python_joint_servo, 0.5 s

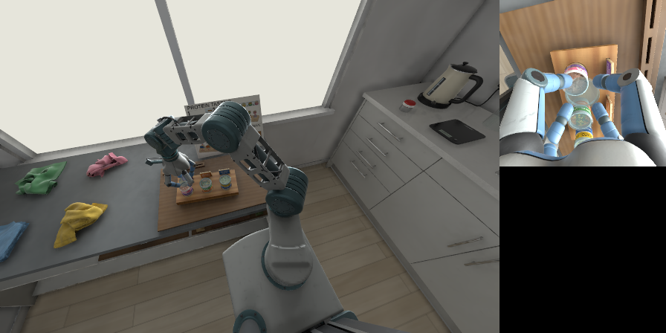R joints 18 -68 36 85 0 59 108, 507 290 124, 0 0 -100, 53 -85 0, 52, tips 0 -35 157, 35 0 157, 0 36 157, -37 0 157. Torso joints 580. Base. Camera 11 140 764, 58 -20 -79, -32 -95 0
arm.servo_j([0.323, -1.192, 0.632, 1.479, 0.003, 1.030, 1.882])
arm.gripper.move(0.052)
arm.move_thumb(0.000, -0.035, 0.157)
arm.move_index(0.035, 0.000, 0.157)
arm.move_middle(0.000, 0.036, 0.157)
arm.move_ring(-0.037, 0.000, 0.157)
torso.move(0.580)
base.move(0.000, 0.000, 0.000)

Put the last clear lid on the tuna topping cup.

arm.servo_j([0.305, -1.206, 0.644, 1.491, -0.005, 1.008, 1.922])
arm.gripper.move(0.037)
arm.move_thumb(0.000, -0.028, 0.155)
arm.move_index(0.024, 0.000, 0.153)
arm.move_middle(0.000, 0.023, 0.153)
arm.move_ring(-0.026, 0.000, 0.153)
